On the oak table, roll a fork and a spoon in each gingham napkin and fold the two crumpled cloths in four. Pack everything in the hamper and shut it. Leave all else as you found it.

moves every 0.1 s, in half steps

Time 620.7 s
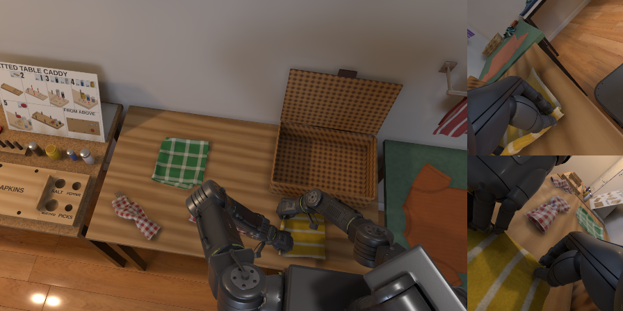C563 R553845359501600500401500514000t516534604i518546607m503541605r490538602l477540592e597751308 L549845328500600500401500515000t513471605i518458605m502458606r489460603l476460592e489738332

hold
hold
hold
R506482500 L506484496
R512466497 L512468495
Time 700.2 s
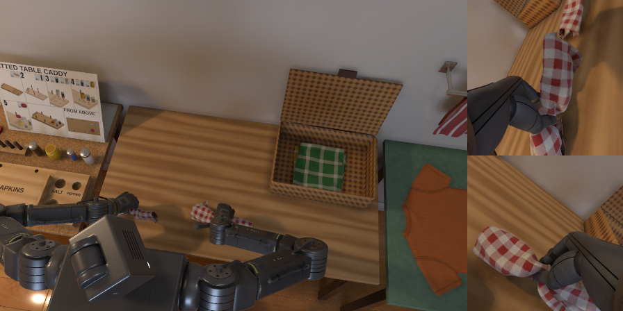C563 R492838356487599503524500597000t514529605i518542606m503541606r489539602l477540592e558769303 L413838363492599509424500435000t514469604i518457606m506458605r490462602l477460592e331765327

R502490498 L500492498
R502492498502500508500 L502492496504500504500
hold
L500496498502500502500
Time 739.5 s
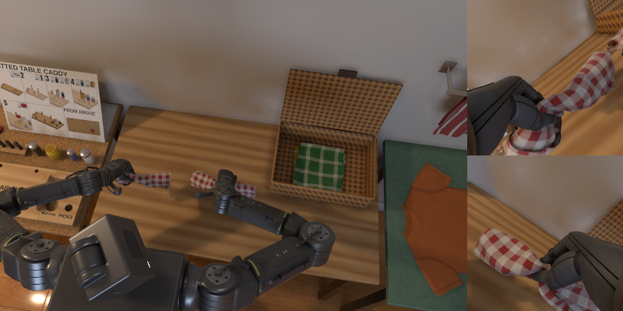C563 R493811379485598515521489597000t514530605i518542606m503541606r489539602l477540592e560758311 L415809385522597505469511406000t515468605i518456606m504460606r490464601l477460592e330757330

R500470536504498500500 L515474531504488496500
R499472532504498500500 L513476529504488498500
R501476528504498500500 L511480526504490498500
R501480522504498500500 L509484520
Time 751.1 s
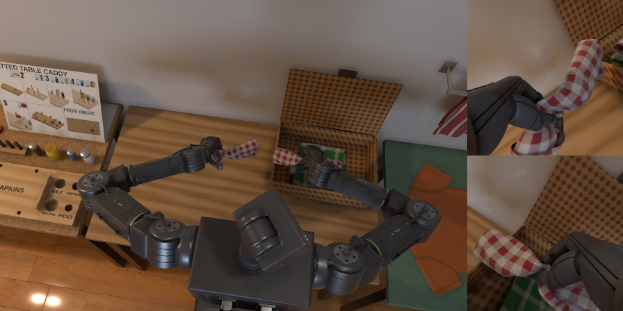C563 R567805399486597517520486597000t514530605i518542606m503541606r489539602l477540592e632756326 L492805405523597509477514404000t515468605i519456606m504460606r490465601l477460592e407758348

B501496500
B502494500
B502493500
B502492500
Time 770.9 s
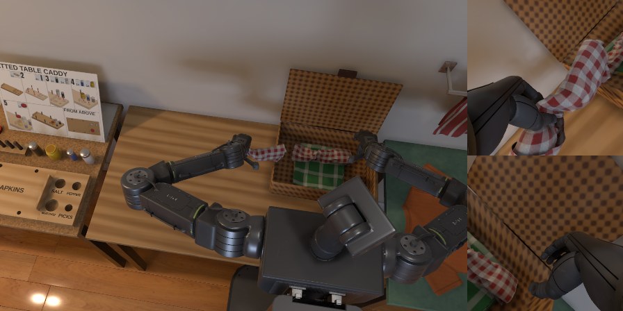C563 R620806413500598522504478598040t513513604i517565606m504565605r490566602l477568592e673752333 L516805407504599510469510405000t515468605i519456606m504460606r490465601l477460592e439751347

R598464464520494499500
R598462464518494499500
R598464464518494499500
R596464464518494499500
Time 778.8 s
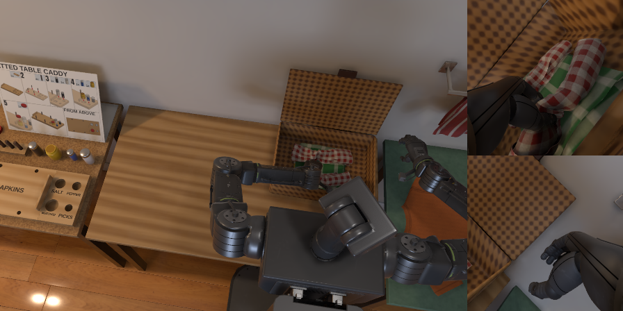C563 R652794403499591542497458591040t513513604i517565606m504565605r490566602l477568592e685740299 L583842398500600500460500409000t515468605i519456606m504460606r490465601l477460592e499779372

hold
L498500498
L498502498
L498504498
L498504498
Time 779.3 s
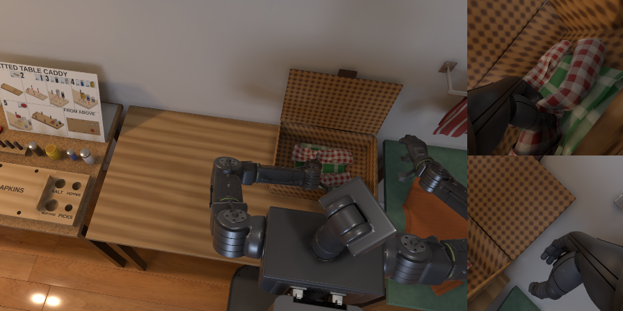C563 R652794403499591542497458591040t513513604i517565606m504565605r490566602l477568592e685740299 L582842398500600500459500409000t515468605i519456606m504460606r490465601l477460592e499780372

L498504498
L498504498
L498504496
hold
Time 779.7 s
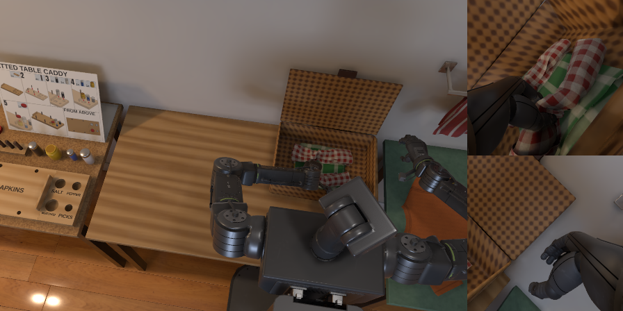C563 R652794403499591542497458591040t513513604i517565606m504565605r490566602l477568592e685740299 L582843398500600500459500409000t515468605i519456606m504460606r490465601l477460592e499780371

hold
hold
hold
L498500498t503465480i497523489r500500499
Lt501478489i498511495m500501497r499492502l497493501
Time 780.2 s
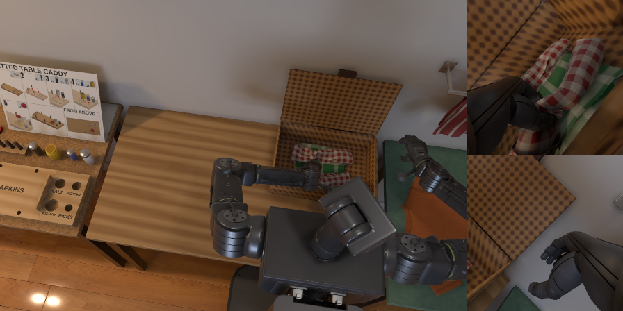C563 R652794403499591542497458591040t513513604i517565606m504565605r490566602l477568592e685740299 L582843398500600500459500409000t515468605i518456606m504460606r490464600l477460592e499780371

Lt498502498i499493500m499489500r498480503l498481501
Lt498518500i500484500m499477500r498474503l500475500
Lt498523500i500481499r499477501l502482499
Lt498522500i500482498m500487499r501488499l502491499
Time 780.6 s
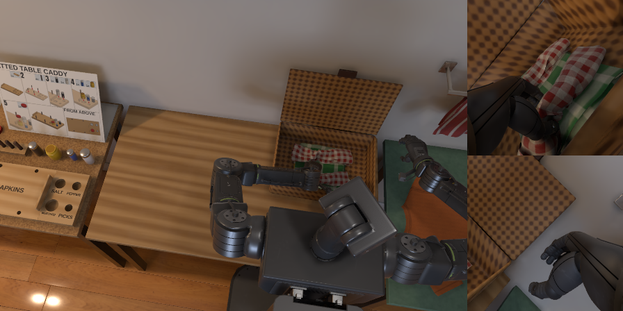C563 R652794403499591542497458591040t513513604i517565606m504565605r490566602l477568592e685740299 L582844398500600500459500409031t513483605i518440606m503439606r488438603l476436592e499780371

Lt499509500i500491499m500493499r501494499l501495499
Lt500502500i500497500r501498499
Lt500498500
Lt500498500i500501500
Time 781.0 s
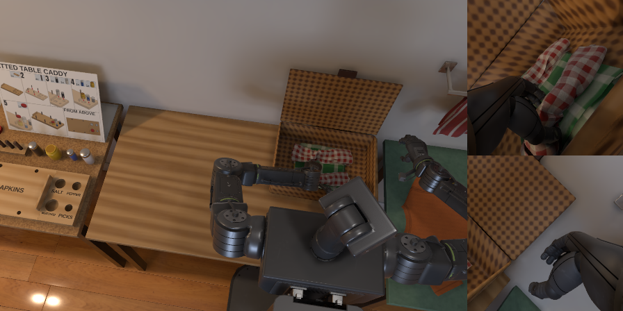C563 R652794403499591542497458591040t513513604i517565606m504565605r490566602l477568592e685740299 L582843398500600500459500409041t513488604i518434605m503435605r489434602l477433592e499780371

hold
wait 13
L498488500
L498478500
L498464500
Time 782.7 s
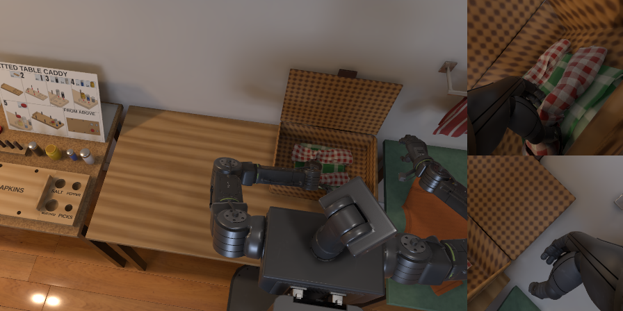C563 R652794403499591542497458591040t513513604i517565606m504565605r490566602l477568592e685740299 L582842398500600500459500409040t513487604i518435605m503434605r489434602l477432592e499780371

L498456498
L498450498
L498448500
L494448502500504500500e491472518
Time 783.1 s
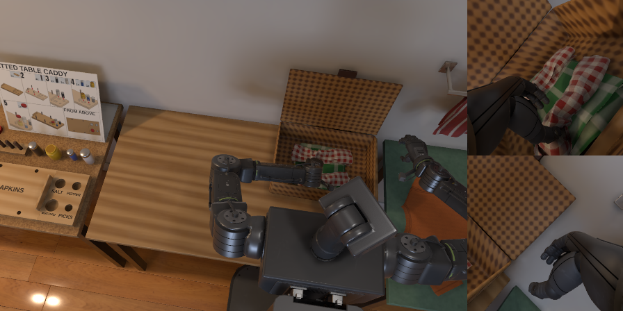C563 R652794403499591542497458591040t513513604i517565606m504565605r490566602l477568592e685740299 L582835398500600500459500409040t513487604i518435605m503434605r489434602l477432592e497778373

L492448504500508500500
L488448507500512500500
L488448509500516500500
L484450511500516500500
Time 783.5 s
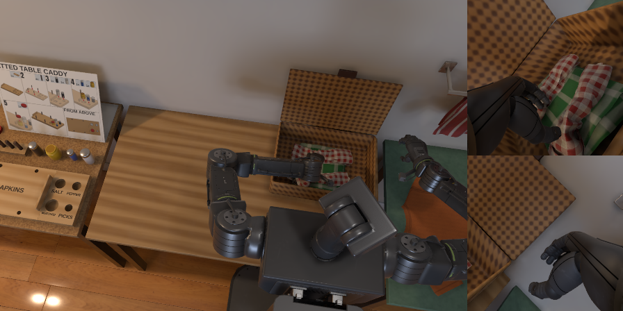C563 R652794403499591542497458591040t513513604i517565606m504565605r490566602l477568592e685740299 L581827399500600500454500411040t513487604i518435605m503434605r489434602l477432592e495773376

L485450513500518500500
L484450511500518500500
L485450513500518500500
L484454511500516500500
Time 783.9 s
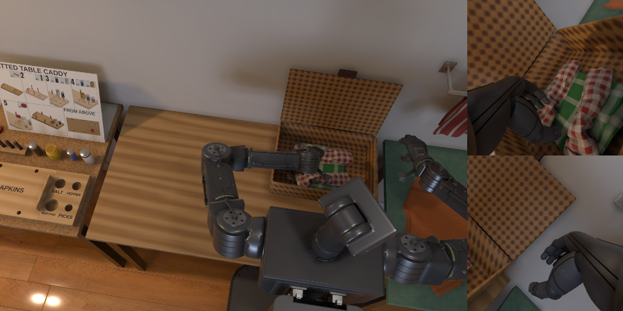C563 R652794403499591542497458591040t513513604i517565606m504565605r490566602l477568592e685740299 L579819401500600500446500416040t513487604i518435605m503434605r489434602l477432592e490768378

L484458511500516500500
L486464507498514500500
L490470506500510500500
L492482502500506500500
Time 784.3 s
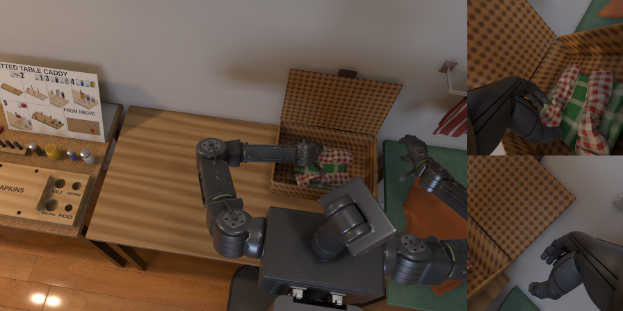C563 R652794403499591542497458591040t513513604i517565606m504565605r490566602l477568592e685740299 L577813403500600500439500420040t513487604i518435605m503434605r489434602l477432592e487764379

hold
hold
L498498498
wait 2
R488500497498494500500t500495500i500505500m500506500r500506500l500505500 L482492503506506496500t500498500i500501500r500502500l500502500e480490499
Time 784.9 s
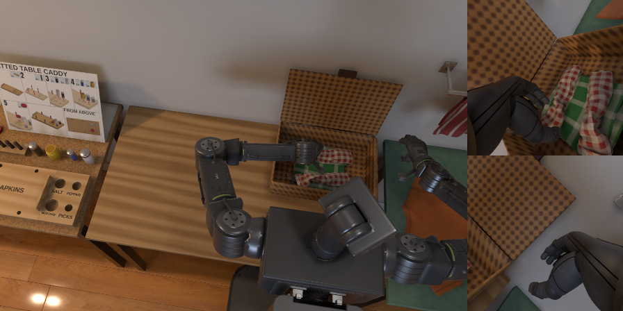C563 R652794403499591542497458591040t513513604i517565606m504565605r490566602l477568592e685740299 L577812403500600500439500421040t513487604i518435605m503434605r489434602l477432592e487763379

R480502495496490498500t500489500i500511500m500511500r500511500l500508500 L464486506512512493500t501489499i500505500m500503500
R468504493492482498500t500484500i500516500m500516500r500514500l500511498 L443478513522518491500t500497500i500501500m500501500
R458504494490478496500t500483499i500517499m500517500r500515500l500512496 L427472515528522489500t501489498i500506499m500504499
R454504494488474497500t500488499l500510496 L419468518531526487500t499504500i500499500m500501500
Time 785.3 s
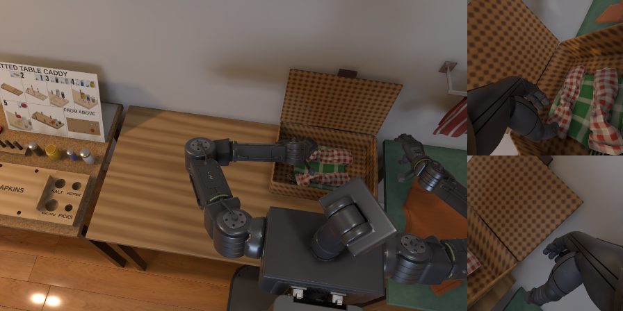C563 R648795402496592539489461592070t513498605i517581606m504581605r490580602l477579590e685740300 L570809405504599509433510427031t513480604i518438605m503436605r489436602l477434592e477761377

R452506494488474495500r500507500l499507497 L415466518533528484500
R454506492488472497500r500504500 L415466518533530484500
R452506492488472497500 L415468518533530486500t500503501
R452506492486472497500e497492530 L415470520533528486500e411466440
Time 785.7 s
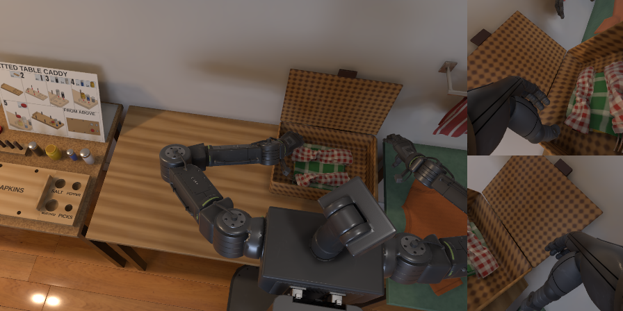C563 R640797401493595531475468591081t513492604i517587605m504587605r490587602l476586587e684740303 L557804409515595526424528442034t512484604i518437605m503437605r489436602l477434592e460757369

R452506492486474495500 L419472524531526485500
R452506492486474495500 L431478525517514479500
R452508492488474495500 L445486524499502474500
R454508494488472497500 L457490524485492471500
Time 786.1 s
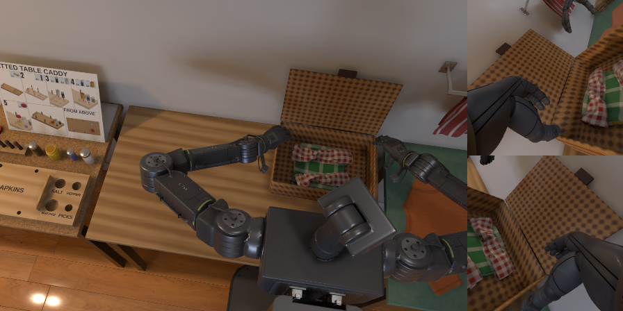C563 R633798400492597523461476589081t513492604i517587605m504587605r490588602l476586587e684739309 L546800413528590535422542453035t513484605i518437605m503437605r489436602l477434592e449753360

R454508494488472497500 L465494524477486467500
R452510494488474495500 L469496523475484467500
R448510494490474492500 L469496525472484465500
R442512495490474492500 L469498525473484467500
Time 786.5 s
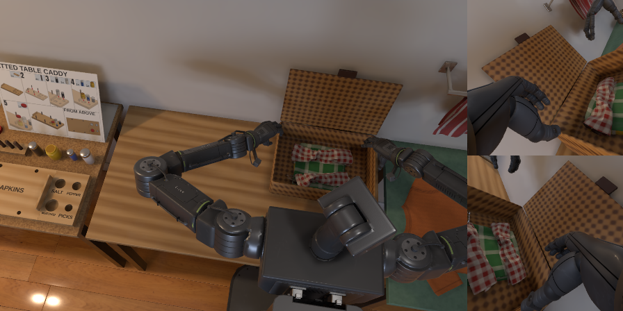C563 R625800399492598515447483583081t513492604i517587605m504587605r490588602l476586587e683739315 L542799417541588525434548442035t513484605i518437605m503437605r489436602l477434592e446753357

R440514495492476490500 L469498527472484465500
R440514495494476490500 L469498527472484465500
R440516495494476490500 L471498527472484465500
R440516495494476490500e478500555 L471498525473484467500
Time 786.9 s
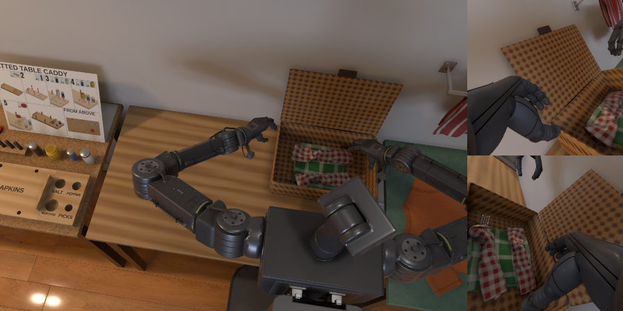C563 R616802398495599510436489576081t513492604i517587605m504587605r490588602l476586587e680740322 L537799422556582516449549429035t513484605i518437605m503437605r489436602l477434592e445752355

R440516495494476490500 L471498525473484467500
R442514497494476490500 L471498525473482467500
R442514497494476490500 L471500525473482467500
R442516495493476488500 L471500525473482467500
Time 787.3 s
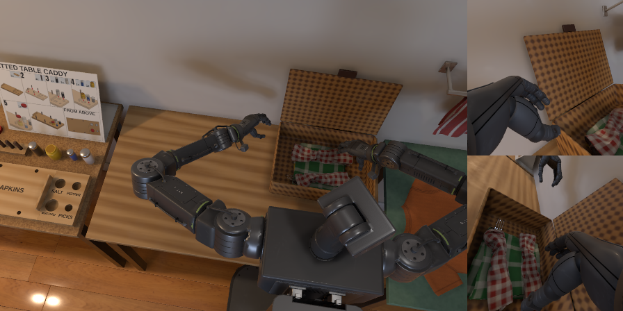C563 R607805398500600506426496567081t513492604i517587605m504587605r490588602l476586587e676740331 L533799426569572510465544418035t513484605i518437605m503437605r489436602l477434592e444752355

R440516495493476488500 L471500525473484467500
R440516495493476488500 L471500525473484467500
R440514495494476490500 L471500525473484467500
R440514495494476490500 L471500525473484467500
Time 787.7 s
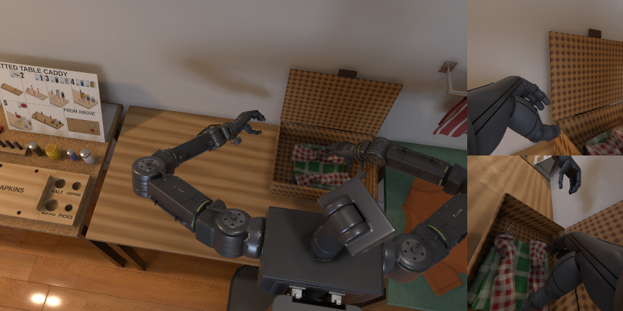C563 R597808398506600502418503557081t513492604i517587605m504587605r490588602l476586587e671741340 L529799430580560506480536409035t513484605i518437605m503437605r489436602l477434592e445751356

R440516495494476490500 L473500525473484467500
R440516495494476490500e450500556 L473500523472484465500
R442516495494476490500 L473500523472484465500
R442516495494476490500 L473500523473484467500
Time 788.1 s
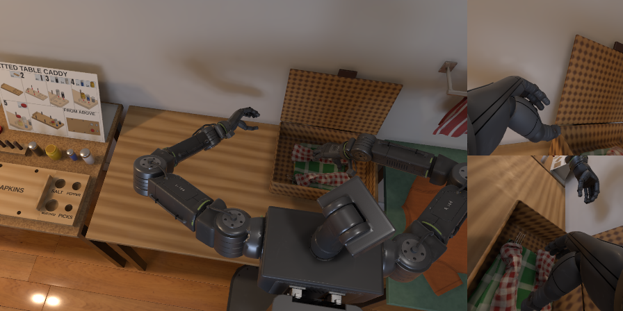C563 R588810397511599500411510545081t513492604i517587605m504587605r490588602l476586587e663742349 L525798434589545505494523403035t513484605i518437605m503437605r489436602l477434592e445750357

R442516495494476490500 L473500523473484467500
R442516495494476490500 L473500523473482467500
R442516495494476490500 L475500523473482467500
R442516495493476488500 L475500523473482467500
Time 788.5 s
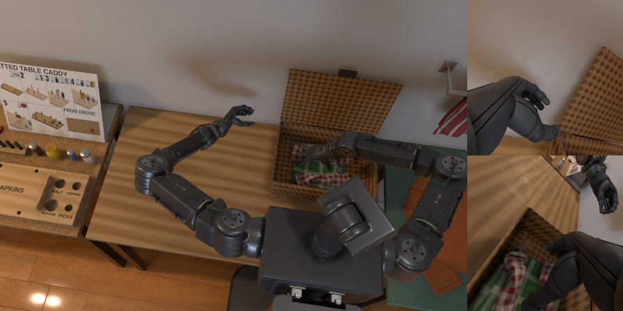C563 R579813397517599498407517532081t513492604i517587605m504587605r490588602l476586587e655743356 L521798439596528508506508400035t513484605i518437605m503437605r489436602l477434592e446751358

R442514495494478490500 L475500523475484467500
R444514495494478490500 L477500521475484469500
R450512494496480492500 L479500519477486471500
R458510496496482492500 L485500515481488475500
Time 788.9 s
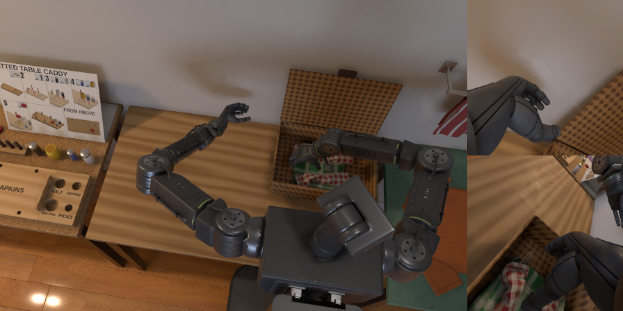C563 R570816396523597496405523520081t513492604i517587605m504587605r490588602l476586587e645744362 L517798443598513513514492401035t513484605i518437605m503437605r489436602l477434592e447752359

R468508495498486494500 L486498511485490481500
R480504497 L494498506489494488500
R490502496
hold
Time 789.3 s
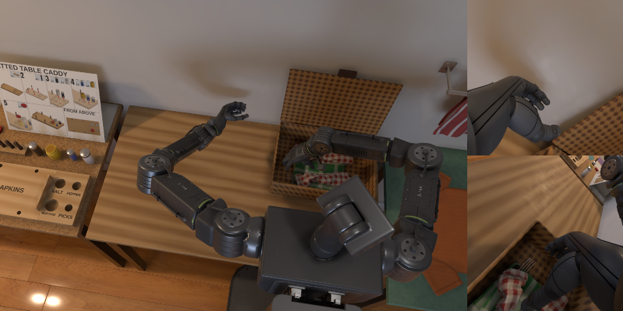C563 R566817396526597497404526514081t513492604i517587605m504587605r490588602l476586587e640745365 L515798445598505517517483403035t513484605i518437605m503437605r489436602l477434592e448753359

L502498498
hold
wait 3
R506500498 L506498496
hold
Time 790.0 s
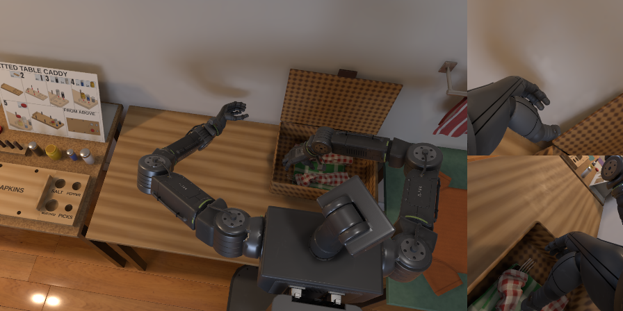C563 R565817396526597497404526514081t513492604i517587605m504587605r490588602l476586587e640745365 L515798445598505517517483403035t513484605i518437605m503437605r489436602l477434592e448753359

hold
hold
hold
R500504498e496498502
R500512498500500502500e494502502
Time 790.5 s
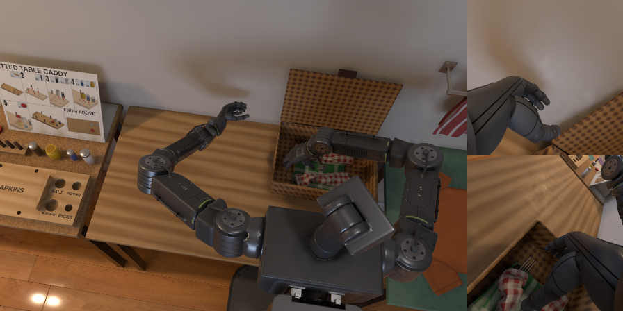C563 R566817396526597497404526514081t513492604i517587605m504587605r490588602l476586587e640745365 L515798445598505517517483403035t513484605i518437605m503437605r489436602l477434592e448753359

R500520496
R502528496500500504500
R502532496
R502534496500500504500
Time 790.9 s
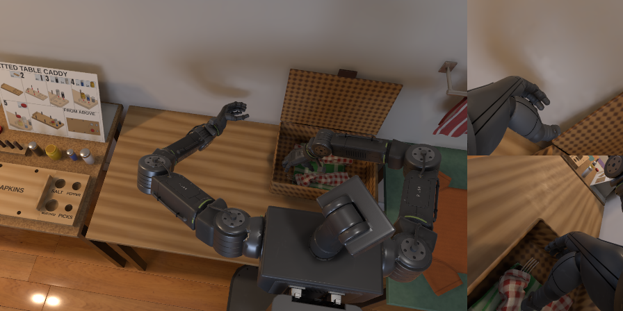C563 R566821396524597496404525513081t513492604i517587605m504587605r490588602l476586587e640747364 L515798445598505517517483403035t513484605i518437605m503437605r489436602l477434592e448753359

R502532496502500504500
R502534496502500504500
R500532498502500504500
R500528498500500504500
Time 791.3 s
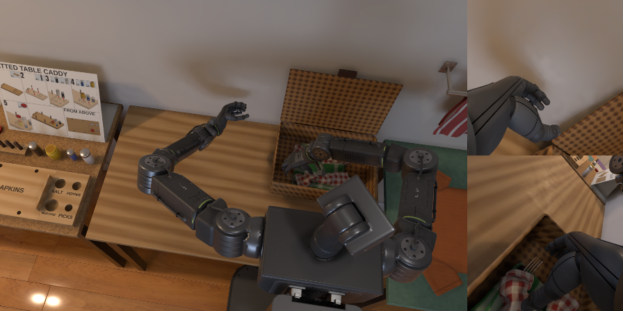C563 R566827396522597497404523514081t513492604i517587605m504587605r490588602l476586587e639751364 L515798445598505517517483403035t513484605i518437605m503437605r489436602l477434592e448753359

R500524496
R502518496
R502512498500500502500
hold
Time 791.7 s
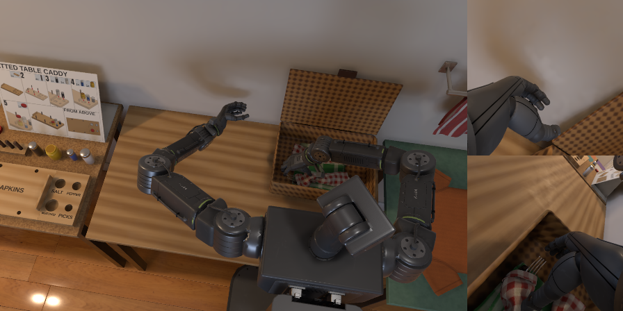C563 R565830396521598497403521513081t513492604i517587605m504587605r490588602l476586587e639753363 L515798445598505517517483403035t513484605i518437605m503437605r489436602l477434592e448753359

R502500498
hold
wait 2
R500502498
R500506498500500496500
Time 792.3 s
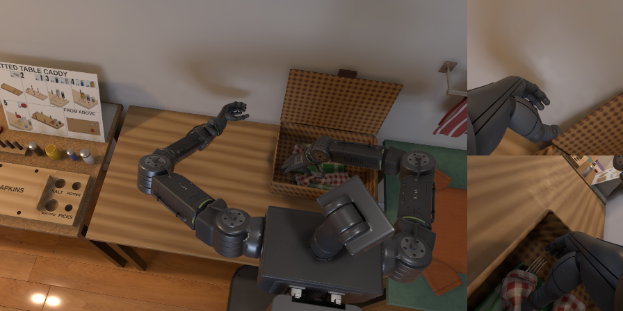C563 R565831396521598497403521513081t513492604i517587605m504587605r490588602l476586587e639753363 L515798445598505517517483403035t513484605i518437605m503437605r489436602l477434592e448753359

R500510500500500494500
R500514500500500492500
R500516502500500492500
R500516502500500492500
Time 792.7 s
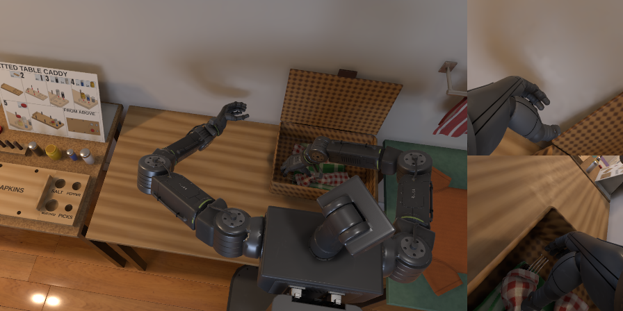C563 R565833396524597496404525513081t513492604i517587605m504587605r490588602l476586587e637754364 L515798445598505517517483403035t513484605i518437605m503437605r489436602l477434592e448753359

R500516500500500494500
R500514500500500494500
R500512500500500494500
R500508500
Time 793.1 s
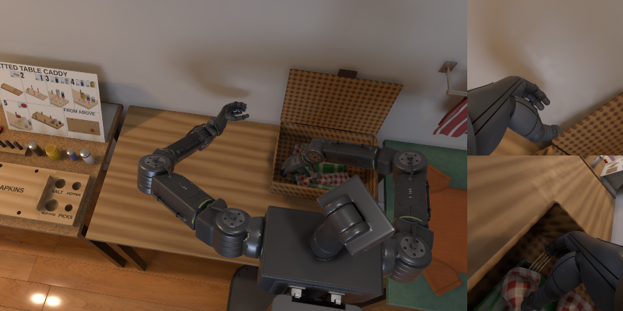C563 R565835396528596496405528513081t513492604i517587605m504587605r490588602l476586587e634755365 L515798445598505517517483403035t513484605i518437605m503437605r489436602l477434592e448753359

hold
R502502498
hold
hold
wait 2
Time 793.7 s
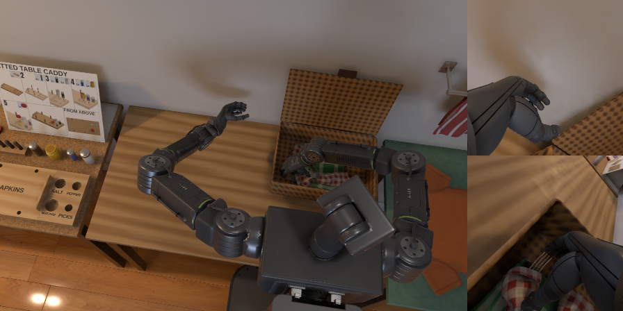C563 R565836397529596496405529513081t513492604i517587605m504587605r490588602l476586587e633755365 L515798445598505517517483403035t513484605i518437605m503437605r489436602l477434592e448753359

R504498498
R508498498
R510498496
R512498495
R512500495
